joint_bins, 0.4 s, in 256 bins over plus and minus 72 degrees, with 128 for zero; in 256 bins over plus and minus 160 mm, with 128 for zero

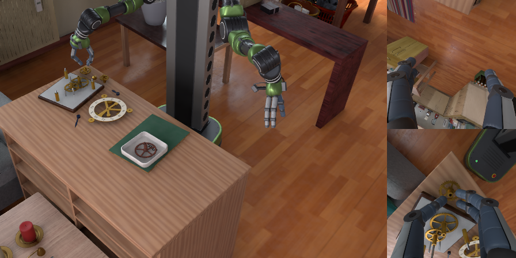R joints 13 -17 110 -24 -64 -137, 382 -326 870, -4 4 -100, -63 78 6, 16, tips 0 -17 145, 12 16 147, -12 16 147. L joints 41 35 73 -29 -110 -44, 531 685 1057, 33 34 -88, -94 6 -33, 126, tips 0 75 145, 12 -74 147, -12 -74 147. Torso joints 746. Base. Camera 1761 930 2073, -67 -32 -67, -46 89 4

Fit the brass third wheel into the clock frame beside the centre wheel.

128 129 121 127 134 130 33 128 128 128 128 128 128 128 128 128 128 128 128 128 128 128 255 128 128 128 128 128 128 128 128 128 128 128 128 128
